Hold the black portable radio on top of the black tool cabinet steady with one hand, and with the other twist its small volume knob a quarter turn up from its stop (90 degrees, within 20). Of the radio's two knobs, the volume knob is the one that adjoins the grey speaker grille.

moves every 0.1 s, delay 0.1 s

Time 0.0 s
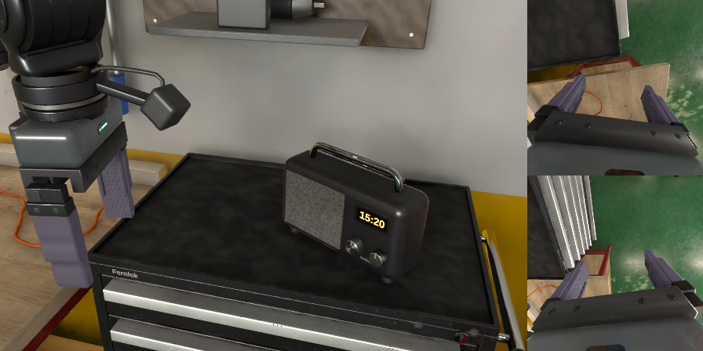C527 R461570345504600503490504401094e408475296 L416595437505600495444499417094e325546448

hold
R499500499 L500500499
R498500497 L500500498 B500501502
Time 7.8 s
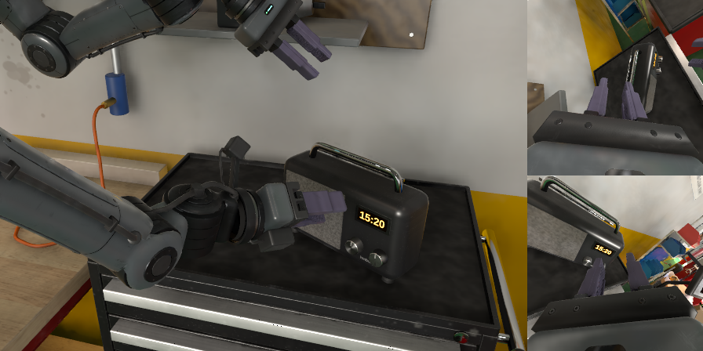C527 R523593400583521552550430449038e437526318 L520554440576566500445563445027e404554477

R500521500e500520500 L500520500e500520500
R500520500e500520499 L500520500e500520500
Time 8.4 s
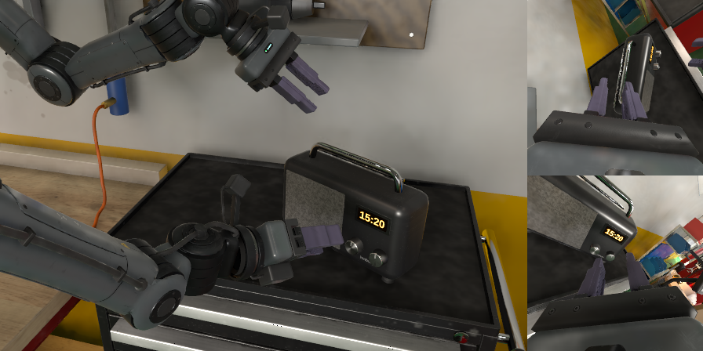C527 R523607400583521552550430449038e437539318 L520568440576566500445563445027e404567477

R500519500e500519499 L500518500e501520500
R500515500e501517497 L500515500e502519500
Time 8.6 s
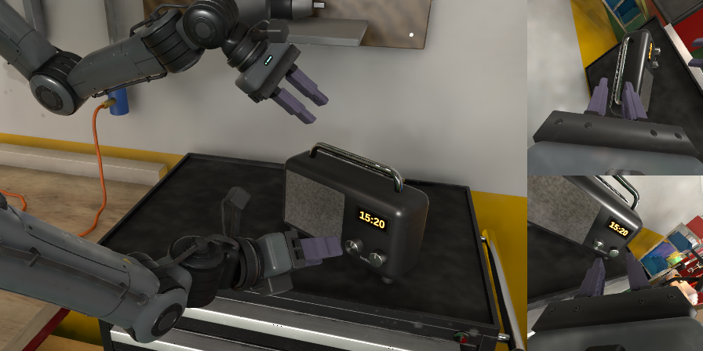C527 R523611400583521552550430449038e437544318 L520572440575566500445563445027e404572477

R500510500e501512497 L500511500e502515499
R500505500e500505499
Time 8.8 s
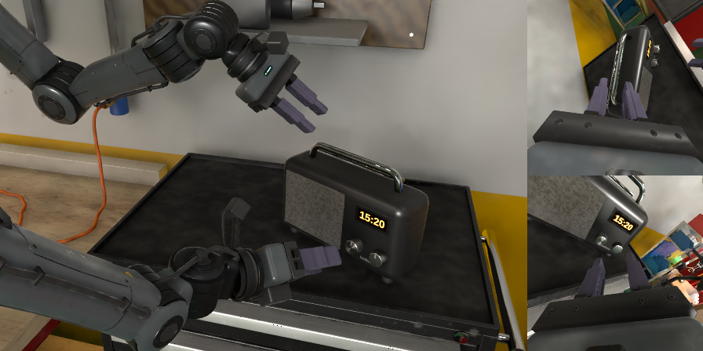C527 R522615400583522552550430449038e437548317 L520576440575566500445563445027e405576477

Re500501500
hold
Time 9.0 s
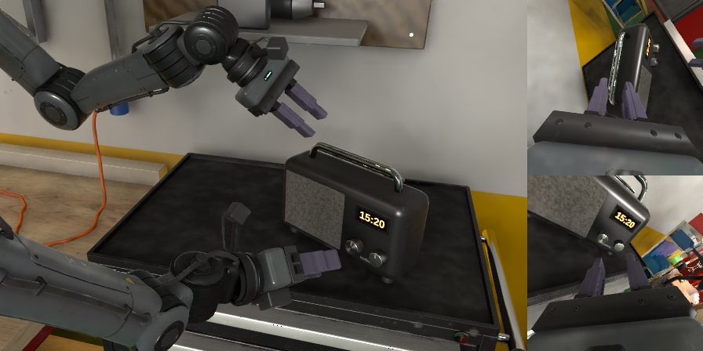C527 R522616400583522552550430449038e437549317 L520577440576566500445563445027e405578477

L500502500
R500500500
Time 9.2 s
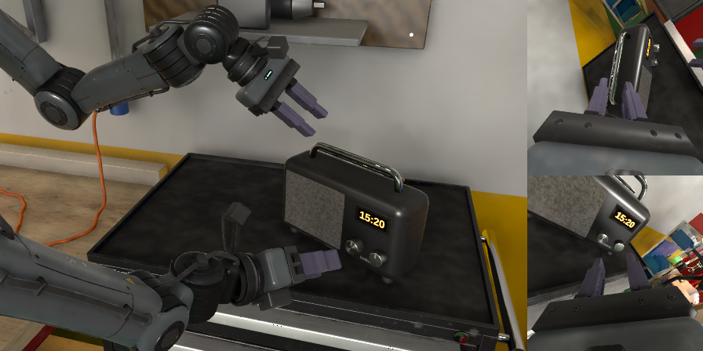C527 R523616400583521552550430449038e437549317 L520577440576566500445563445027e405578477

L500501500
R501502503 L501504502
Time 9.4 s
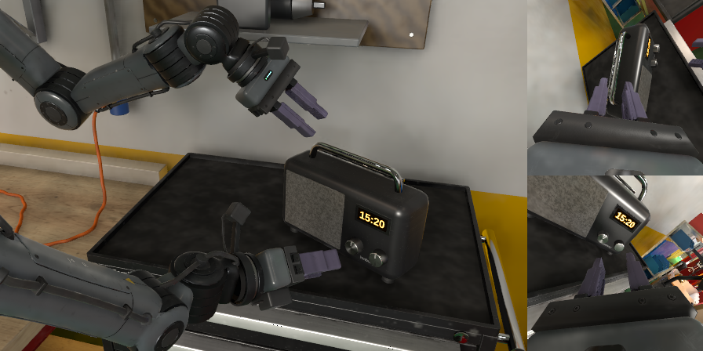C527 R522616400583521552550430449038e437549317 L520577440576566500445563445027e405578477

R502504507 L503509505
R504507513 L507514508501500500500
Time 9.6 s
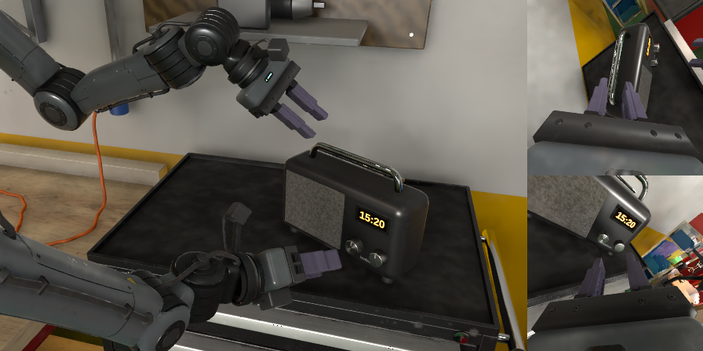C527 R523617401583521552550430449038e437550317 L520578440575566500445563445027e405578477

R507508515 L510517508
R509507517499499500500 L514519507
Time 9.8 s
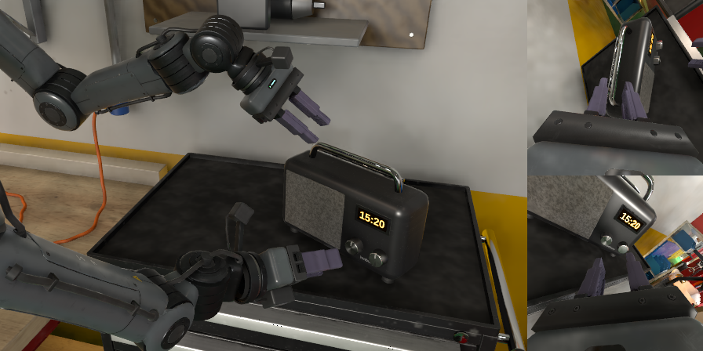C527 R524618404583521552550430449038e438551320 L522581442575566500445563445027e404579477

R510505517 L516518504
R510503514 L515515501
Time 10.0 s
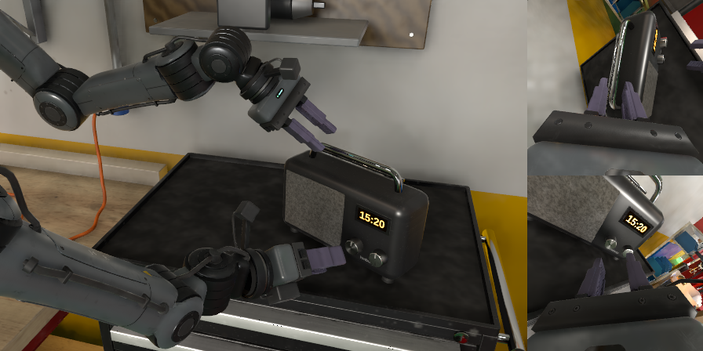C527 R526620408582522553551430450038e439553324 L526586444575566500445563445027e405578477

R509502511 L513512501
R507501507 L509508500
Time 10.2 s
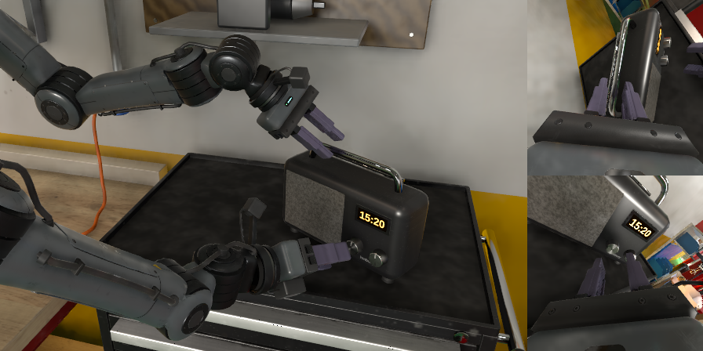C527 R528620411582522553551430450038e439554328 L529589444575566500445563445027e406577476

R504500504 L505505499
R502500502
